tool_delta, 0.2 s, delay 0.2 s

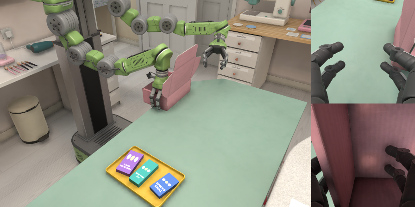R 8 697 1026, -3 100 -5, 60 6 80, 74, tips 19 -45 147, 18 44 147, -18 47 146, -18 -45 147. L 285 566 1171, -29 48 -83, -94 0 33, 65, tips 18 41 147, 18 -40 147, -18 -40 147, -18 40 146. Base. Camera 1517, -2 57 82, 100 3 0

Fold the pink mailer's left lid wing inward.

R501501506502500500510t500500500i500510500m500501501r500500500 L514534506489506485501t500499500i500500500m500500500r500500500 B500500500
